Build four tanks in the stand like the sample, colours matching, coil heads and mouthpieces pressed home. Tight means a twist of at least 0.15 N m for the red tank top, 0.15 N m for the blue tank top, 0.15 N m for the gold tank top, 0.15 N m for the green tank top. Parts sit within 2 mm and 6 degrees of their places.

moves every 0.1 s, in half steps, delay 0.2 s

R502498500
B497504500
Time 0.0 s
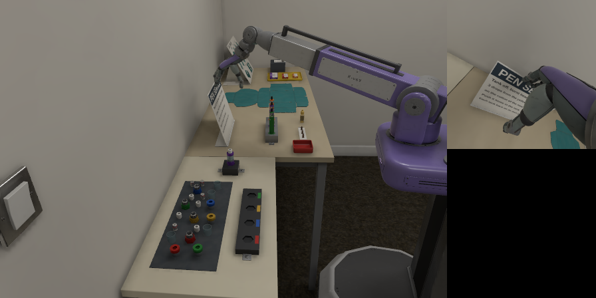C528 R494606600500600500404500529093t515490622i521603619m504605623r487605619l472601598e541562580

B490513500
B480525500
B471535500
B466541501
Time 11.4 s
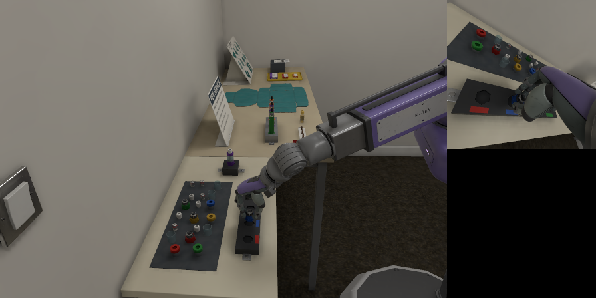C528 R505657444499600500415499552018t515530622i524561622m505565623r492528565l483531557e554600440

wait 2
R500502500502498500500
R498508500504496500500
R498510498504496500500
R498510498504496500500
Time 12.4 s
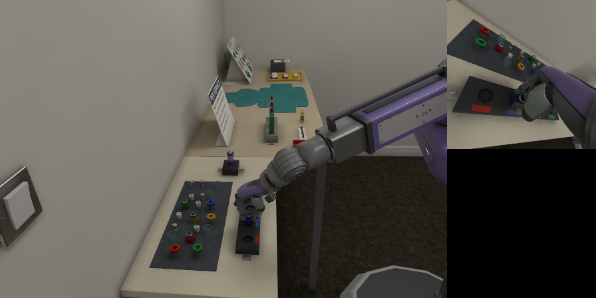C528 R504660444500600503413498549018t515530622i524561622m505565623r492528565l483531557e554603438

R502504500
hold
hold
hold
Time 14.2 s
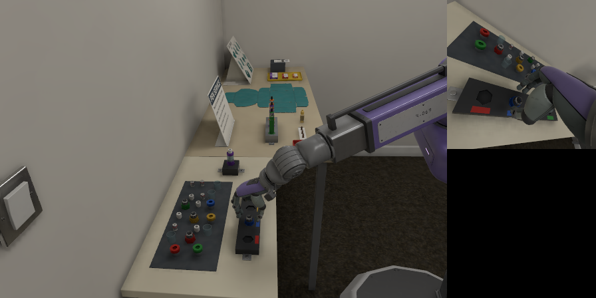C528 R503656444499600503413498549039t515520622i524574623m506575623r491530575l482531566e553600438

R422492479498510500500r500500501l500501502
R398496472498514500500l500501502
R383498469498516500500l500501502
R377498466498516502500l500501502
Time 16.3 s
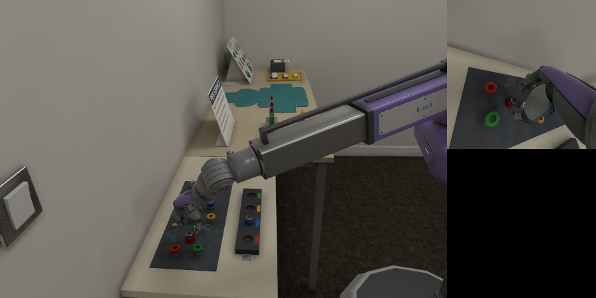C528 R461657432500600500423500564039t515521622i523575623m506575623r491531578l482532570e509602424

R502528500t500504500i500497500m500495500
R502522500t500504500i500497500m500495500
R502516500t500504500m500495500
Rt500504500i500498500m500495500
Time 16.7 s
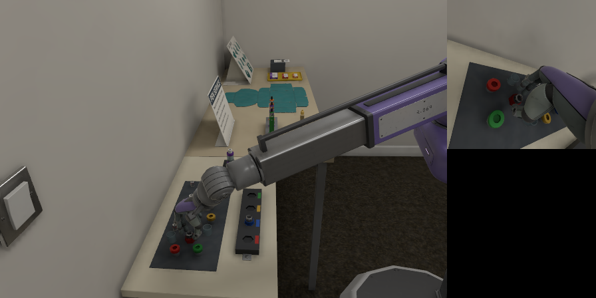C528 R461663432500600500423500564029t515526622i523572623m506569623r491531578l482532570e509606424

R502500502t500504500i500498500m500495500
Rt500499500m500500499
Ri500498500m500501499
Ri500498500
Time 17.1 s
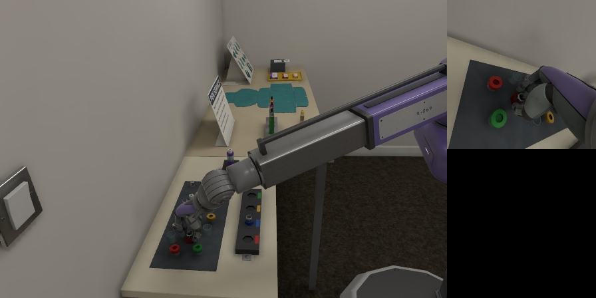C528 R461664433500600500423499564023t515528622i523569623m506565624r491531578l482532570e509608424

hold
Ri500498500
Ri500498501
Ri500498501
Ri500496500
Ri500493499
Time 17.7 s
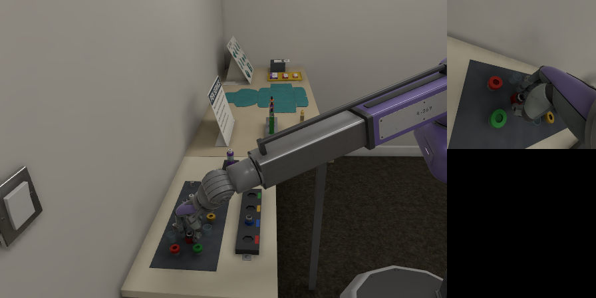C528 R461664433500600500423500564024t515527622i523566623m506566623r491531578l482532570e509608424

Ri500496500
Rt501508498m500498499r500500499l501500500
Rt502515496i499497499m500495499r500499496l501499497
Rt502518495i499494499m499494498l502499496
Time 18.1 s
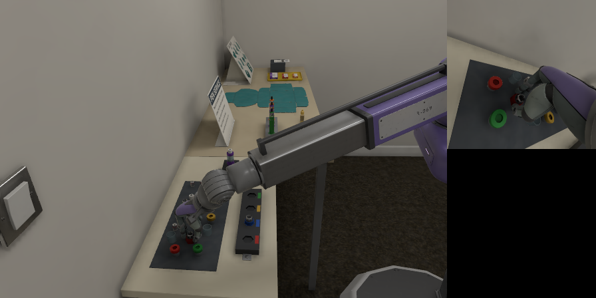C528 R461664433500600500423500564023t515526622i524562623m506566622r491531578l482532570e509608424

Rt501515495i499491498r500499496
Rt501510497i499491498r500499496l502500496
Rr500499496l501500496
R502496500r500499496l501499496
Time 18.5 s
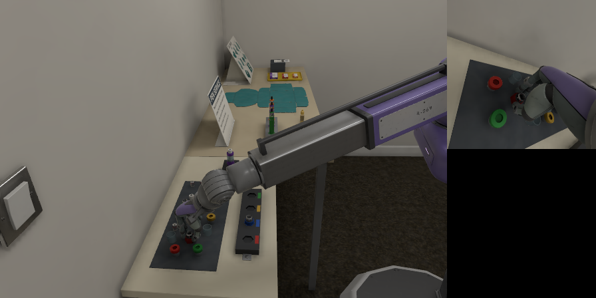C528 R461664433500600500423500564019t515530622i524564623m506565622r491530575l483531566e509608424

R504488500t501511497r500499496l501499496
R510476499i499493499m501496499r500499496l501500496
R528462499500502500500
R551454496500506500500r500499496
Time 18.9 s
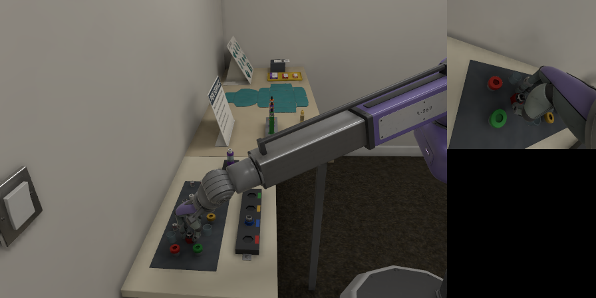C528 R461663432500600500423500564019t515529622i524563623m506564622r492529570l484530560e509607424

R579462493500510500500r500500496l500500498
R602476487500512500500
R618490485498512500500t502513496i498492498m499495498r500500497
R622496486500514500500t503515495m499494498r500500497
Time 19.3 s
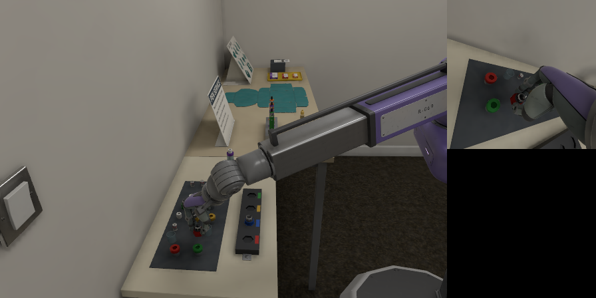C528 R472656431499600500426499568020t514529622i524563623m507564622r492528567l484531557e522601422

R612500488500512498500t503517495i498490498
R594502490500510498500
R567506493500508498500r500501498
R543508495
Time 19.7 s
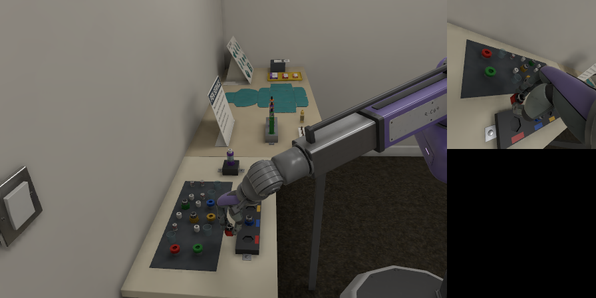C528 R492656428499600500432499573019t515529622i524563623m506564622r492528565l483531556e537600420

R520506498t502514495i499492498m500495498
Rt501511496i499493498m500497498
R502498502
Rm500497499
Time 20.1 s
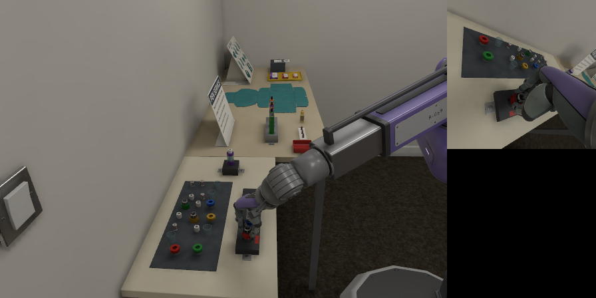C528 R502657427500600500434499576019t515529622i524563623m506564622r492529564l483531556e546601418

hold
hold
R500506504498498502500
R499514506498494504500
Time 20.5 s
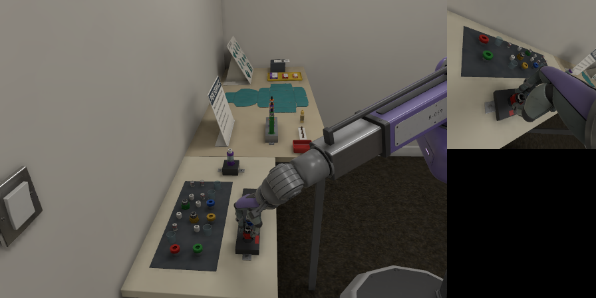C528 R502657427500600500434500575019t514529622i524562623m506564622r492529564l483531556e546601418

R501518506498494502500
R502516502
R502512502
R502508500
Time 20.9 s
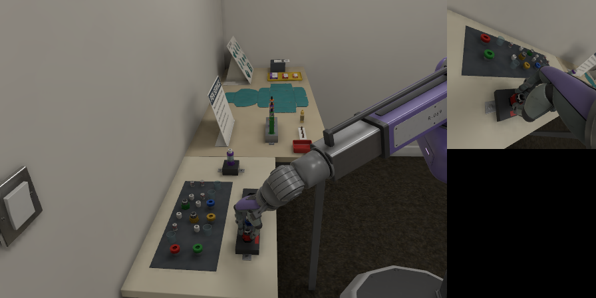C528 R502660427499600499432500573019t514529622i524562623m506564622r492529564l483531556e547604420

Rt503513496
R502502502t503515496i498492498m500496498
Rt502516495i498491498m500494498
Rt501511497i498492498m500496499
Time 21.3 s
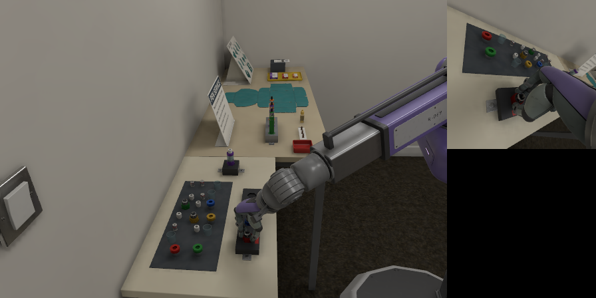C528 R502662427499600499432500573019t515529622i524563623m506564622r492529564l483531556e547605420

Rm500497499
Rt501506498i499496499m500498499r500500499
R502496502t500501500i501500500m500500499r500500501
Rt501500500i500501500r499500500
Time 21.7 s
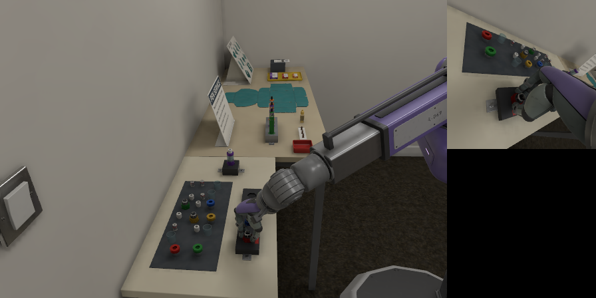C528 R502662427499600499432500573019t515529622i524563623m506564622r492529564l483531556e547605420

Rt500499500i500501500m500501500r500500499
Rm500501500r500500499
Rt500499499i500501500m500502500
Rt500496499i500505500m500505500r500501500
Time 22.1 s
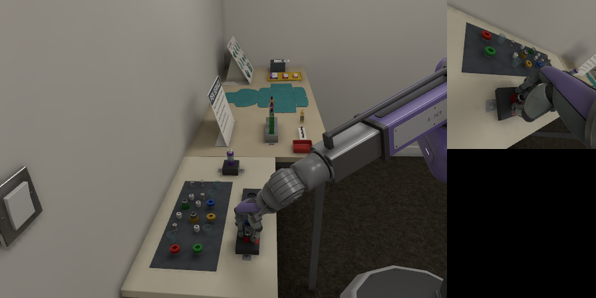C528 R502662427499600499432500573023t516527622i524565623m506565622r492529565l483531556e547605420

Rt500493500i500510500m500509501r500500504l499500505
R500492500r499501509l500499507
R500484500r499501508l499501509
R502474502t500499500r499501506l500501505
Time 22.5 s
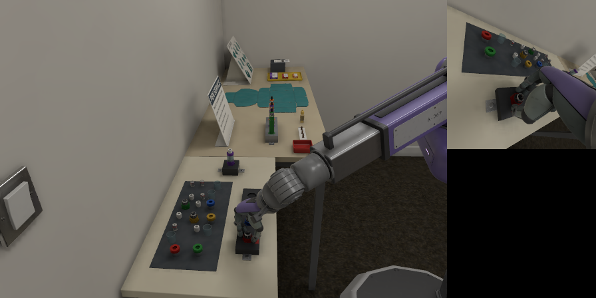C528 R502662427499600499432500573031t515523621i524570623m506570622r492529566l483531557e547605420

R502466502r500502504l500501503
R497468506r500501503l500501502
R487480511r500501503l500501505
R469492521l500501505
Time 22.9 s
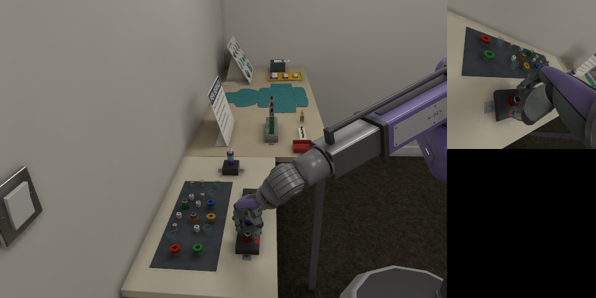C528 R502657427499600499432500573039t515520622i524575623m506575623r491530575l482531565e547601420

R450498535
R428498550
R408498562500498500500
R398498569
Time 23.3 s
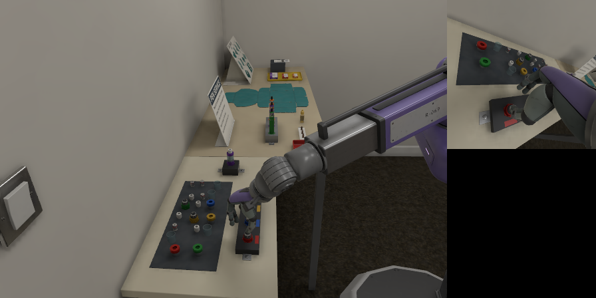C528 R495655432499600499432500573039t515520622i524575623m506575623r491531579l482532570e538599425

R395498573502498500500
R402498569
R415498561
R435502545
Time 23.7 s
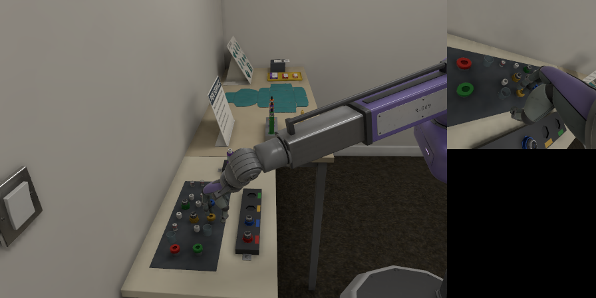C528 R475655446500600499431500573039t515520622i524575623m506575623r491531579l482532570e519600436

R456506529
R478506518
R493502507500500500500
hold
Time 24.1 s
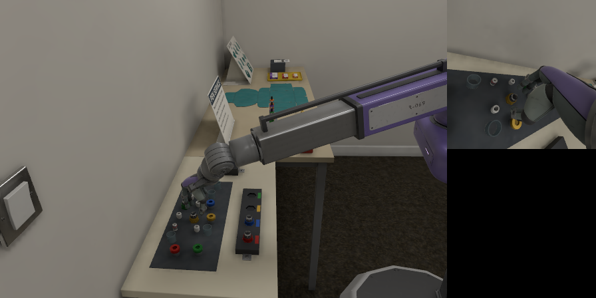C528 R463656454500600500431500573040t515520622i524575623m506575623r491531579l482532570e509601441

hold
hold
hold
R502512502t500503500i500496500m500497500
R502526502t500504500i500494500m500495500
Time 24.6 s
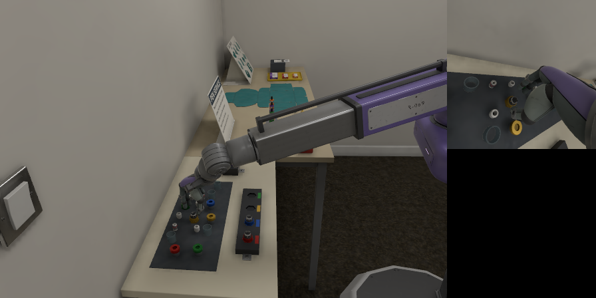C528 R462657454500600500431500573040t515520622i524575623m506575623r491531579l482532570e509601441

R502532502t500504500
R502528500t500504500i500494500m500495500
R502522500i500494500m500495500
R502514500t499503500i500494500m500495500
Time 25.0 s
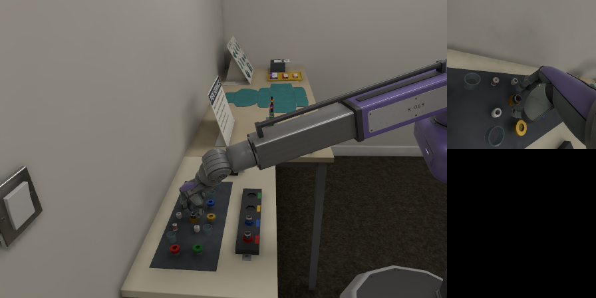C528 R462662455500600500431500573029t516524622i524569623m506569623r491531579l482532570e508606441

Rt499504500i500494499m500495500
R502500502i500494499m500495500
Rt500499500i499500500m501500500
Rt501506499i499498500m500498499r500500498l500501500
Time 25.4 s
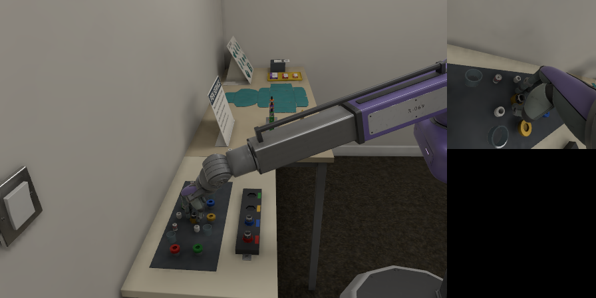C528 R462664454500600500431500573021t515527622i524562623m506564623r491531579l482532570e508608441

R502498500t502513496i499495499m500495498r500499496l501500497
Rt502517494i499492498m499493497l501499496
Rt502516495m499493497r500499496
Rt501516495i498491498m500491497r500499496l501499496
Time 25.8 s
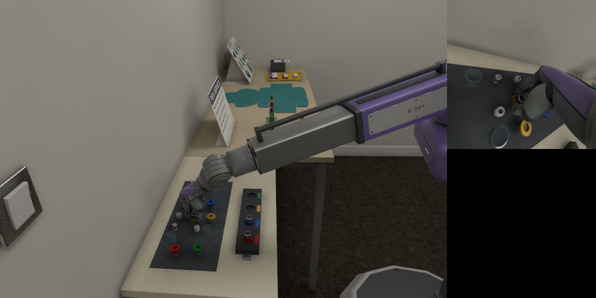C528 R462665454500600500431500573019t515529621i524562623m506564623r491531576l483532567e508608441

Ri498490498r500499496l501500496
R502492502m500491497r500499496l501500496
R502484502r500499496l501500496
R508468503t502517495i499492498r500499496l501500496
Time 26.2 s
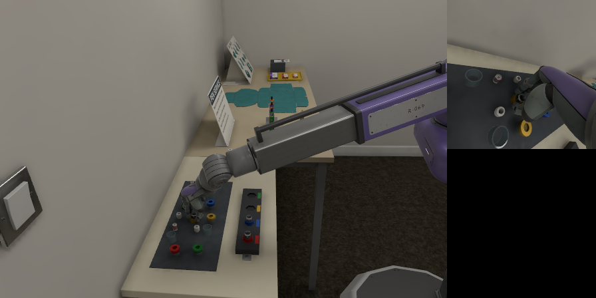C528 R462664454500600500431500573018t515528622i524561623m506563623r492530572l483531562e508608441

R518452504r500499496
R538450506r500499496l500500497
R559462511500502500500r500500496
R583478515500504500500
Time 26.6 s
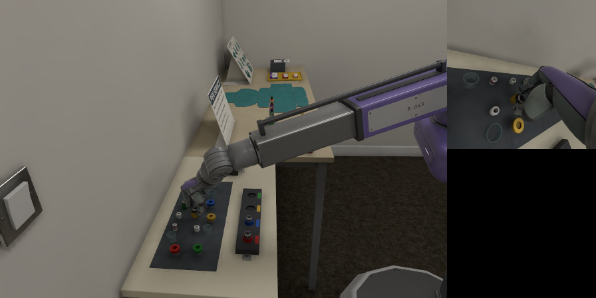C528 R465657455500600500431500573018t515528622i524561623m506563623r492528568l484531558e512602442

R603490518500504500500
R614496521500504500500r500500497
R620498522500506500500
R612500521
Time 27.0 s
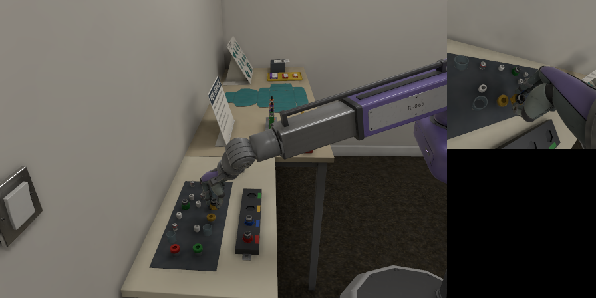C528 R481654457500600500433500574018t515528622i524561623m506563623r492529566l483531556e524599444

R597502517500504498500
R575508514500504498500
R549516510
R527516507
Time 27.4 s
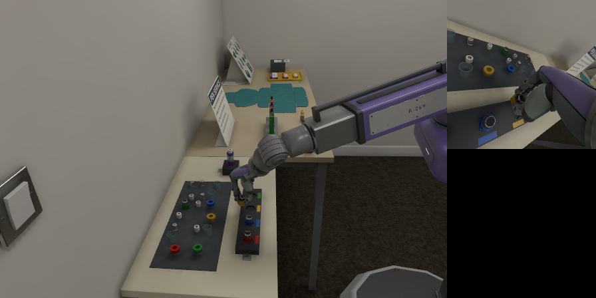C528 R503655461499600500435500576018t515528622i524561623m506563623r492528564l483531556e548599447

hold
R504500502
hold
hold
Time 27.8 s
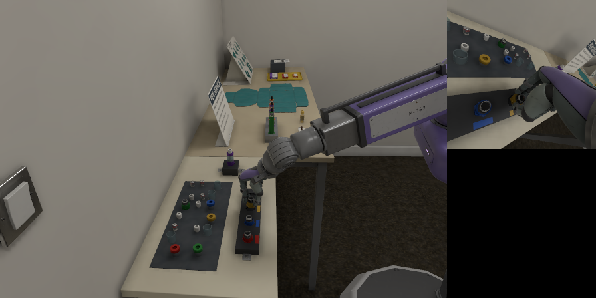C528 R507657462500600500436500577018t515528622i524561623m506563623r492528564l483531556e552601447

hold
R500506502502504500500
R498514504502508498500
R498518504
R500516502
R502512500
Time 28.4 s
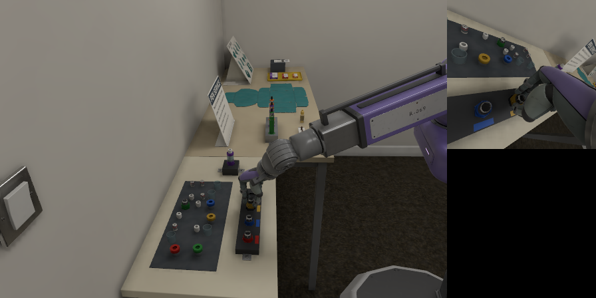C528 R506659462501600501438500579018t515528622i524561623m506563623r492528564l483531556e550603447

R502508500
hold
hold
hold
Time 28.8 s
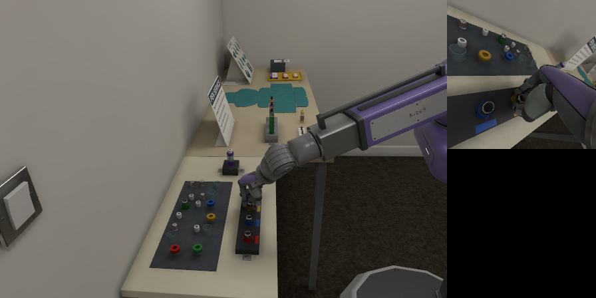C528 R506662462501600501438500579018t515528622i524561623m506563623r492528564l483531556e550605446

Rt501509497i499497499m500496498r500500499
R502496502t500501500i500501500m500501500r500500501l500500501
Rt500499500r499500500l500500499
Rr500500499l500500499
Rt500499500i500501500m500501500r500500499l501500500
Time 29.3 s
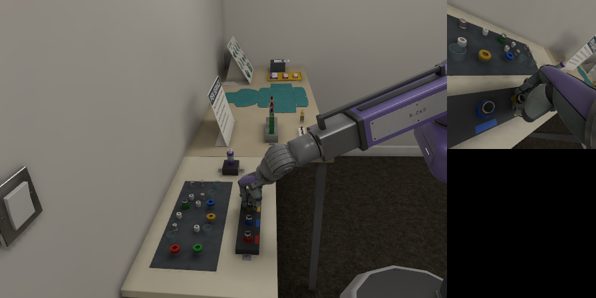C528 R506662462501600501438500579020t514528622i524561623m506564623r492528565l483531556e550604446

Rl500500501
Rt500495500i500505500m500506500r500500501
R500496500t500493500i500511500m500508500r500501506l500499505
R500488500t501493500i500511500m500509500l500500506
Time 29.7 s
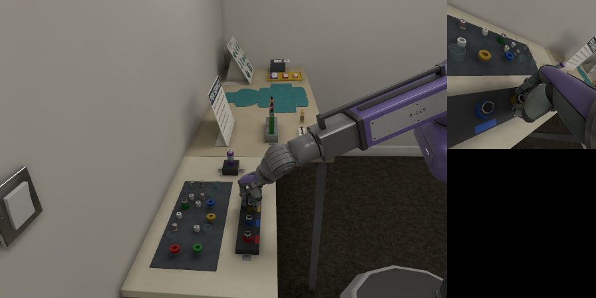C528 R506662462501600501438500579023t514526622i524563623m506565623r492528565l483531556e550604446

R500478502t501497500r500500506l500501510
R500466502r499502507l500501507
R494460503t500501500r499502505l500500503
R477466505r499502504l500500502
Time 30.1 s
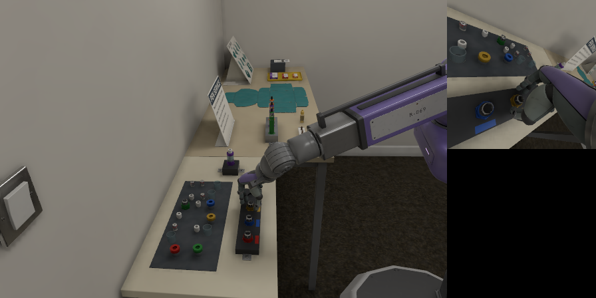C528 R506660462501600501438500579040t515519622i524574623m506575623r492529571l483531562e549603446

R456480511l500501502
R426492516l499501505
R403496517l500501502
R389498522l500501502
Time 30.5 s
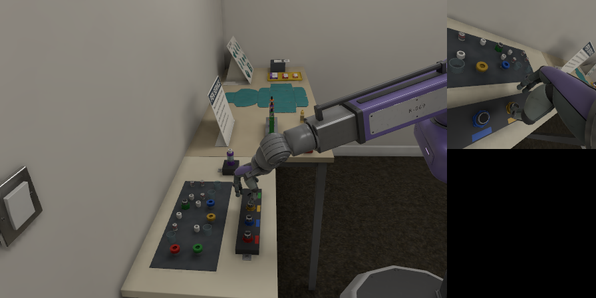C528 R502654463501600501438500579040t515520622i524575623m506575623r491531577l483531566e545598447

R383498523500498502500l500501502
R379498523
R381498523
R395500520
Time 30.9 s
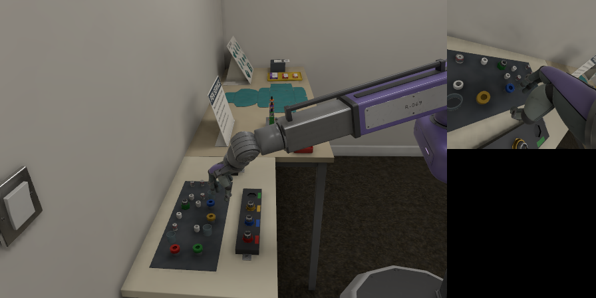C528 R481654467501600501438500579040t515520622i524575623m506575623r491531578l482532569e525598450

R411504518500500504500
R440510513
R465514508
R485510504
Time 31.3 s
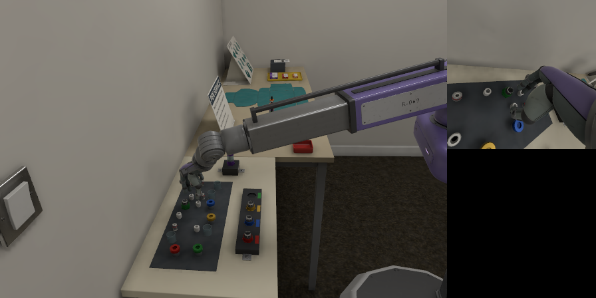C528 R459654471501600501438500578040t515520622i524575623m506575623r491531578l482532570e504599454

R496504502
hold
hold
hold
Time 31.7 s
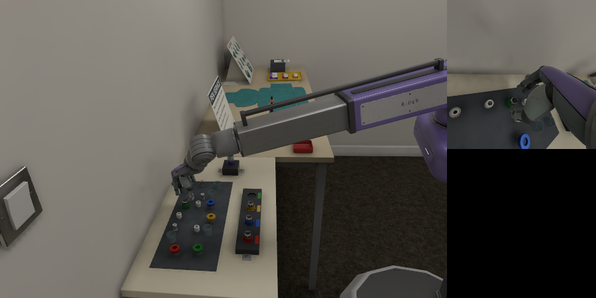C528 R454657472500600500438500578040t515520622i524575623m506575623r491531578l482532570e499602455

R502512502t500504500i499496500m500496500
R502524502t500505500i499494500m500495500
R502532502t500505500i500494500m500495500
R502528500498498500500t500505500i500494500m500495500
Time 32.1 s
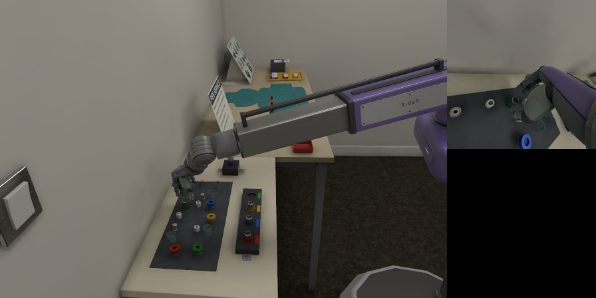C528 R454659472500600500438499578034t515523622i524572623m506572623r491531578l482532570e499604455

R502522500t500504500i500494500m500495500
R504514500500500500500t500504500i500494500m500495500
Rt500505500i500494499m500495500
Rt500502500i500498500m500495500
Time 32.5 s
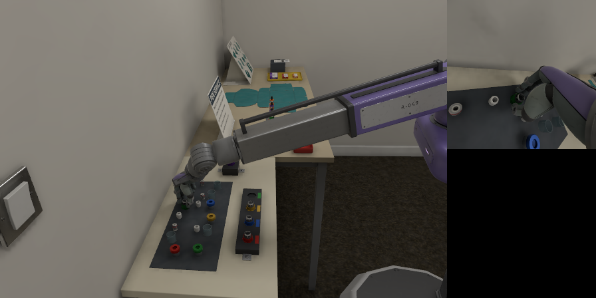C528 R454664472500600500437500578023t515528622i524565623m506566623r491531578l482532570e499608455

R502498502t500504499i499497500m500498499
Rt501511496i499495499m500496498r501499496l501499498
Rt501515495i499492499m500494497l501499496
Rt501512496i499494499m500495498r500499496l502499496
Rt501512497i499493499m500494498r500499496l502500496
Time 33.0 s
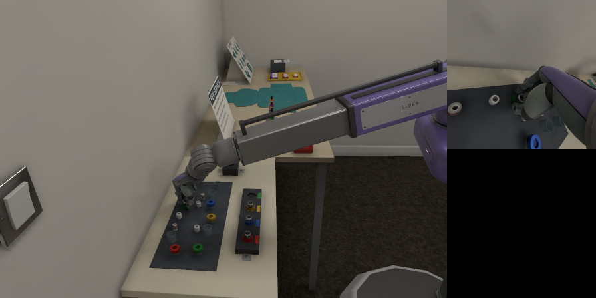C528 R454665472500600500438500578020t515528622i524563623m506565623r491531578l482532569e499609455

Rr500499496l501500496
Rt501513496r500499496l501499496
R502492500m500494498r500499496l500499496
R502484500t501514496r500499496l500500496
